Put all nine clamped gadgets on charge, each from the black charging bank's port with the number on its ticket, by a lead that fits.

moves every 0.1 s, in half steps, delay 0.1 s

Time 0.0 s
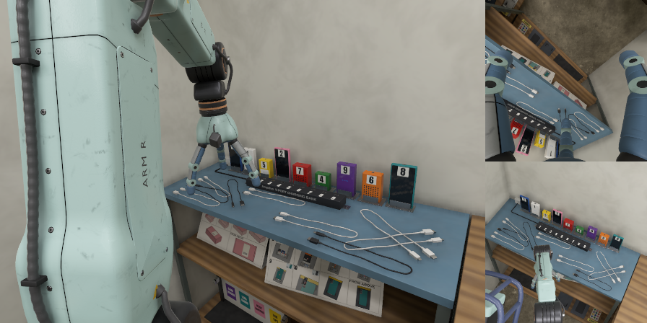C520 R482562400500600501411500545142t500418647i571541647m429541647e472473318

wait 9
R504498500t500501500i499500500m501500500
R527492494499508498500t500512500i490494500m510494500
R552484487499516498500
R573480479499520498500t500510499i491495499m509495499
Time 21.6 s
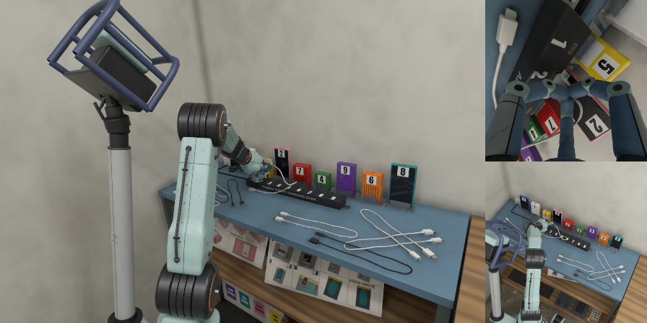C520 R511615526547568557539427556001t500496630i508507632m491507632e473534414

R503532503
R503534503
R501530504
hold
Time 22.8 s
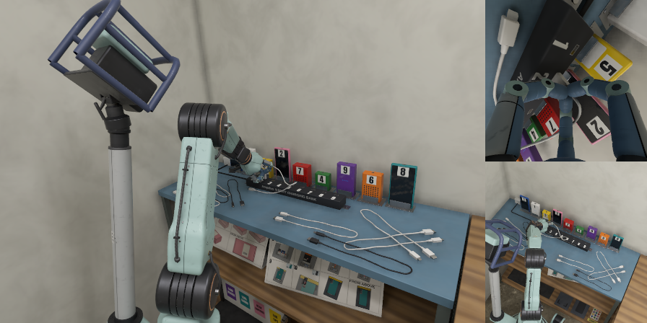C520 R511615526546569556539428557000t500494630i508505633m492504633e473534414

hold
hold
R499490499496492493500t500507495i487493489m513493488
R496482496490482484500t500501498i494497494m506497493
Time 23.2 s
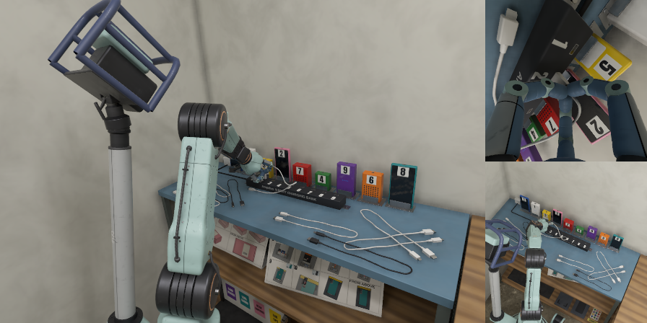C520 R511615526547569556539428557000t500494631i508504633m492504633e473534414

R490476490485474476500t500493501i502502498m498502498
R486478486479468467500t500491502i506504501m494505501
R485486484475462463500
R486490483471460461500
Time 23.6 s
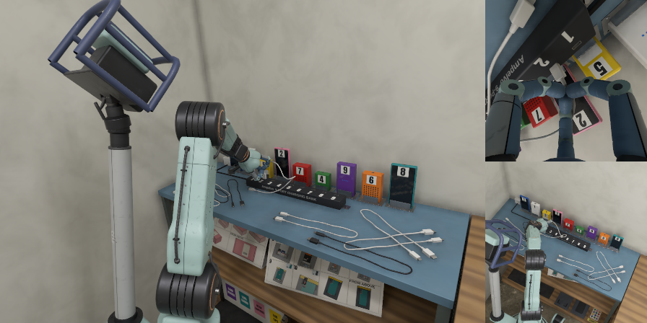C520 R510611525548567557515430570006t500488631i509505631m491505631e472533411

R486490483471460461500
R486492486471460461500
R488492484471460461500
R488492484470460460500
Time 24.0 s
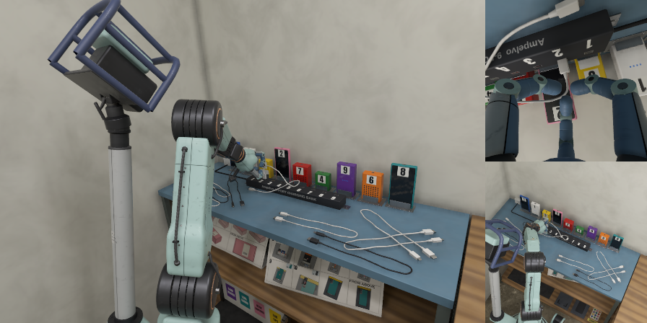C520 R507609521550564558473448581014t500485633i513507633m487508633e471531407

R487490487471462461500
R487492487470462460500
R486494486470460460500
R485496487470462460500
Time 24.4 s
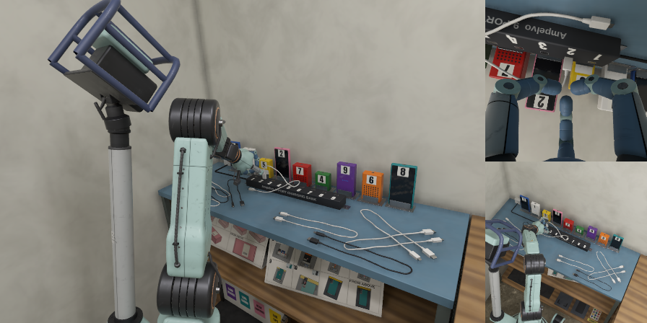C520 R504606518553562559435485574014t500485633i513507633m487508633e471530403

R486496488470462460500
R486498488470462460500
R485500487470462460500
R483502488470462460500
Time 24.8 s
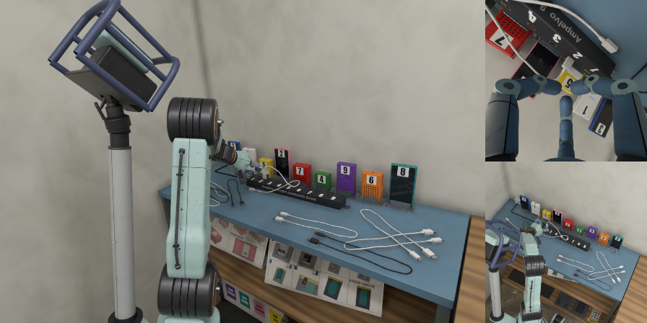C520 R500606515554559560418522552014t500485633i513507633m487508633e470529400

R483506491468464458500
R483506491468464458500
R482510493467464460500
R482510493468464461500
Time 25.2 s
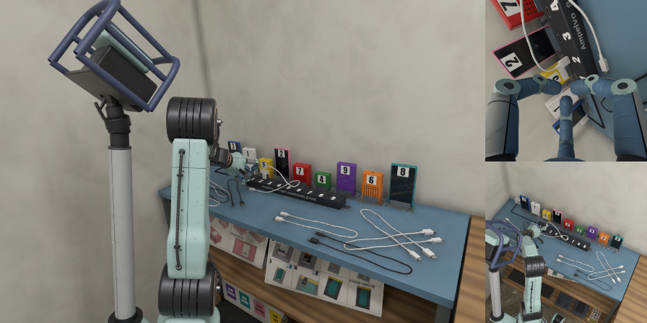C520 R497607513555557561420557519014t500485633i513507633m487508633e470529400

R482514495468464461500
R483516494467464460500
R482516495468466461500
R480516497472468466500
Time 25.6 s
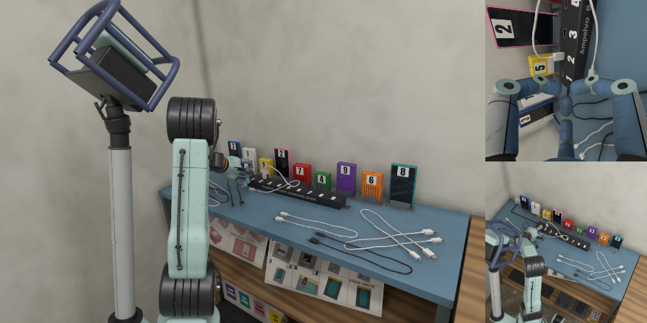C520 R493610512555555562440578483014t500485633i513507633m487508633e470529401

R482516495475472468500
R485514495479476476500
R490510498487486487500
R497504500496496496500
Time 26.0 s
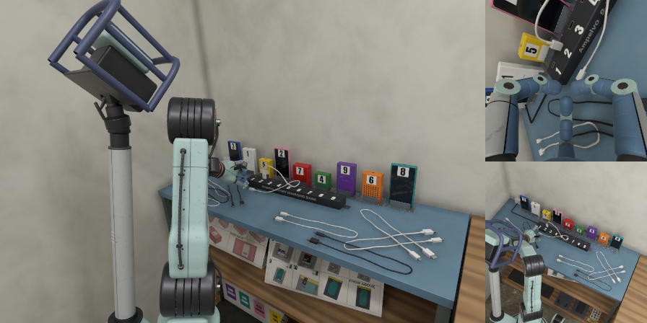C520 R489613511555555563463584460014t500485633i513507633m487508633e469529402

hold
hold
Rt500503501i500500502m500500502
Rt500513505i499501510m501499510
Rt500530505i498502518m500499517
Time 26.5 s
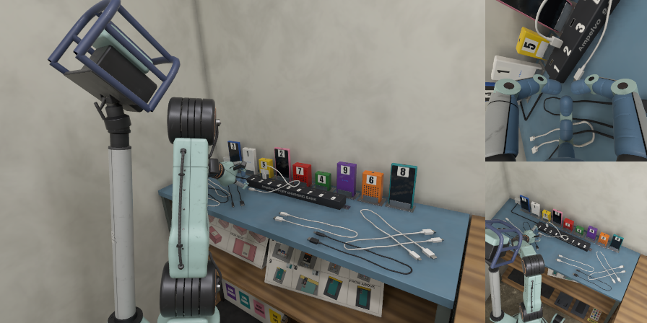C520 R489613511555555563464584459014t500485633i513508633m487508633e469529402

Rt500541497i498503517m500499517
Rt500534492i499503511m499500511
Rt500520491
Rt500505497m500500502
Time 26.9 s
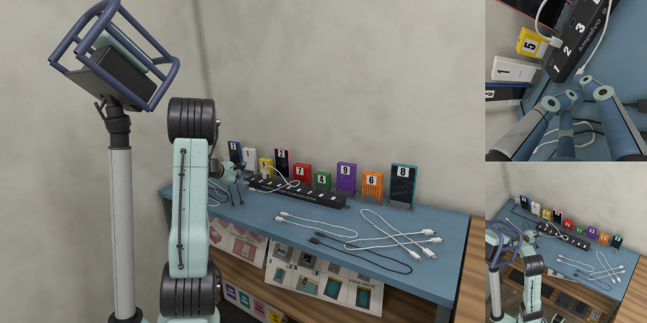C520 R489613511555555563464584459025t500525635i514512654m484509654e469529402

Rt500499501i498499499m501499500
Rt500495503i494495492m509495491
Rt500482511i498495476m505498476
Rt500476513i502497461m500500461
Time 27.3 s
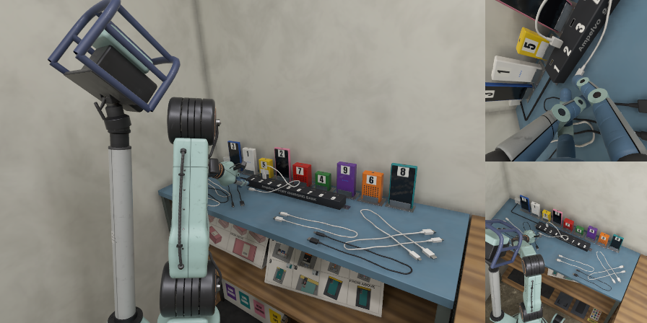C520 R489613511555555563464584459022t500529633i510510653m488506653e469529402

Rt500476510i509502463m492506463
Rt500480509i506505475m493506475
Rt500487506i501503487m498504490
Rt500495502i502502497m498502497
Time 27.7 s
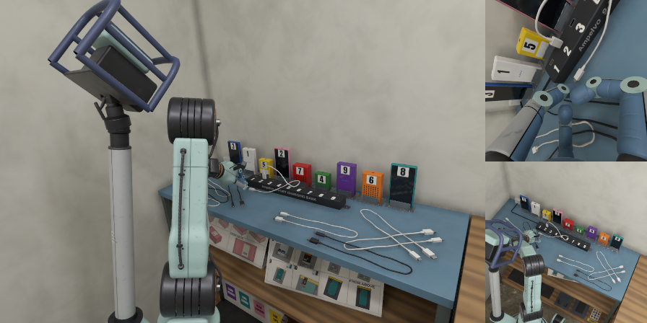C520 R489613511555555563464584459009t500503645i515508610m485508610e469529402

hold
R506506506
R512516516
R521528524
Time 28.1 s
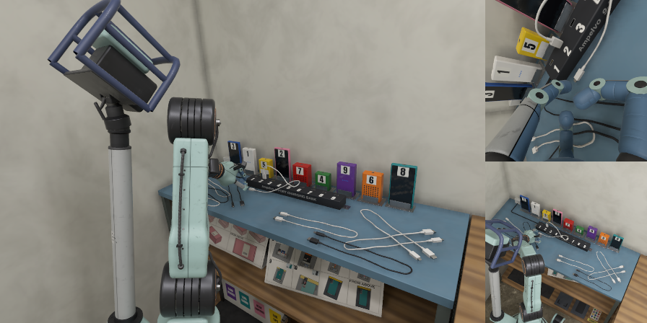C520 R489614511555555563464584459009t500500646i516509609m484510608e469529403

R526534530
R524536527
R521536522
R513532513
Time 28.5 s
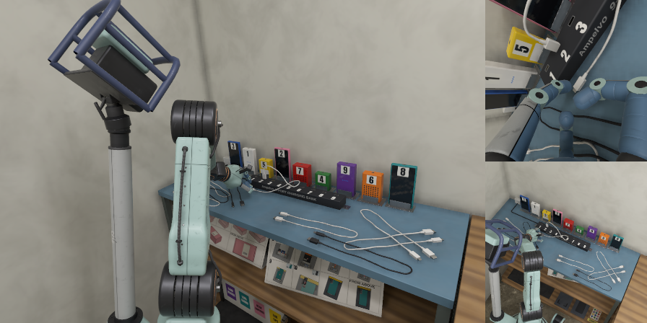C520 R494620517555555563464584459009t500500647i516509609m484510608e469532411

R506526506
R501518501
R500514500
R499510499
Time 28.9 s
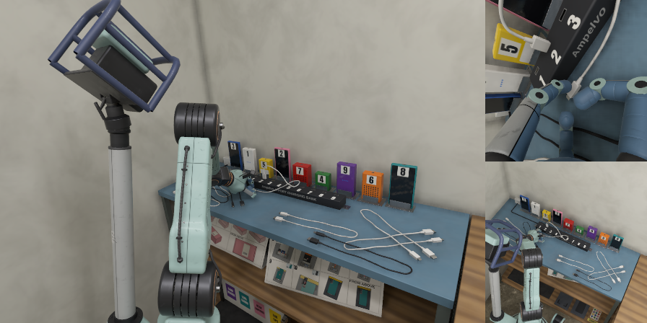C520 R496626519555555563464584459009t500500647i516509609m484510608e470534416

R499506496
R497506491t500502499
R495504486t500503499
R493504479t500505498
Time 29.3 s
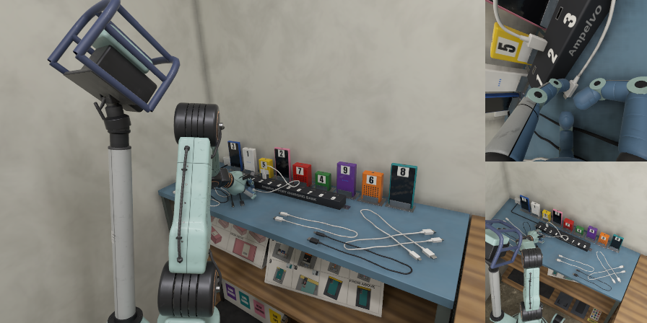C520 R496627518555554563464584459011t500497648i516509609m484510608e470534415

R491502473t500506497
R488502470t500507496
R488504467t500508496
R489504469t500506497
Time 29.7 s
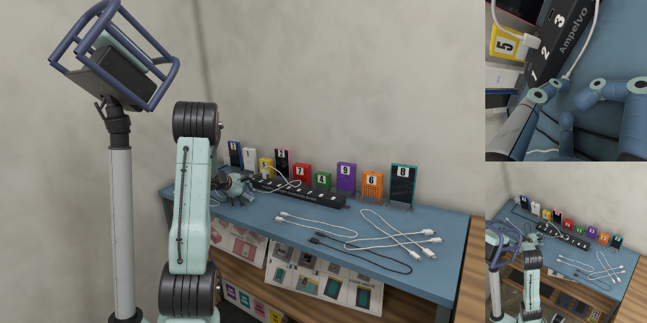C520 R494627513555554563464584459010t500498648i516509609m484509608e469533412

R489500469t500499500
R489500472t500497501m500501500
R492500477
R495488483t500499501m500501500
